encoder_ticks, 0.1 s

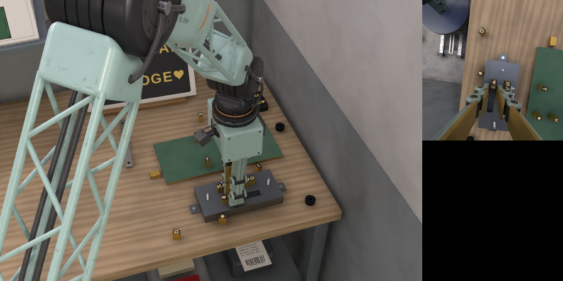R joints -10 35 107 0 38 -133, 757 124 51, 0 0 -100, 60 80 0, 21. Torso joints 17. Base. Camera 30 -366 1077, 57 43 -70, 59 -81 -1
1937,2447,3262,2043,2482,533,21,17,0,0,2048

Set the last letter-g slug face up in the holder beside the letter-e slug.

1937,2444,3260,2043,2488,532,30,17,0,0,2048
